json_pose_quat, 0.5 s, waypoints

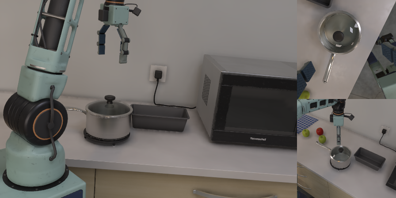R 428 220 311, 0 0 -100, -17 -99 0, 138. Camera -295 -630 537, 70 64 -31, 69 -72 9
{"arm": {"position": [0.428, 0.220, 0.311], "rotation": [0.000, 0.996, -0.085, 0.001], "gripper": 0.138}}

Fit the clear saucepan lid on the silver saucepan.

{"done": true}
